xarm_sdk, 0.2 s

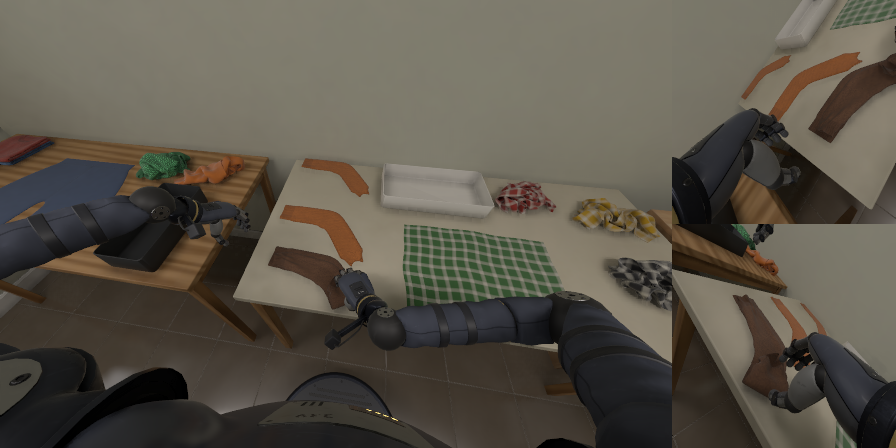R 382 23 865, 23 13 -97, 83 49 26, 46, tips 15 16 124, 21 77 125, 4 77 125, -13 78 121, -27 80 109. L 471 351 963, 0 0 -100, -87 49 0, 50, tips 15 -14 124, 21 -79 126, 4 -79 125, -13 -79 122, -28 -82 109. Base. Head 8 50. Camera 126 11 1475, 64 9 -77, 14 -99 0
right.set_servo_cartesian([382.0, 22.8, 864.9, 164.8, -0.1, 120.3])
right.set_gripper_position(410)
right.move_thumb(14.6, 15.9, 124.2)
right.move_index(21.2, 77.1, 125.5)
right.move_middle(3.8, 77.4, 125.5)
right.move_ring(-12.8, 77.8, 121.3)
right.move_little(-27.2, 79.9, 109.2)
left.set_servo_cartesian([471.4, 351.3, 962.7, -180.0, 0.2, -119.3])
left.set_gripper_position(445)
left.move_thumb(15.3, -14.0, 124.3)
left.move_index(21.2, -79.4, 125.7)
left.move_middle(3.8, -79.1, 125.5)
left.move_ring(-12.6, -79.5, 121.6)
left.move_little(-28.0, -81.9, 109.5)
base.move(0.0, 0.0, 0.0)
head.move(8.0, 50.0)

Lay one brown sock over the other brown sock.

right.set_servo_cartesian([382.2, 21.9, 853.1, 162.8, 0.2, 120.3])
right.set_gripper_position(415)
right.move_thumb(14.7, 15.4, 124.2)
right.move_index(21.1, 77.0, 125.5)
right.move_middle(3.9, 77.3, 125.4)
right.move_ring(-12.8, 77.6, 121.3)
right.move_little(-27.0, 79.8, 109.1)
left.set_servo_cartesian([471.6, 351.4, 962.6, -180.0, 0.2, -119.3])
left.set_gripper_position(447)
left.move_thumb(15.2, -14.0, 124.3)
left.move_index(21.2, -79.6, 125.7)
left.move_middle(3.8, -79.0, 125.4)
left.move_little(-28.0, -82.1, 109.4)
base.move(-0.1, 0.0, 0.0)
head.move(8.1, 50.0)
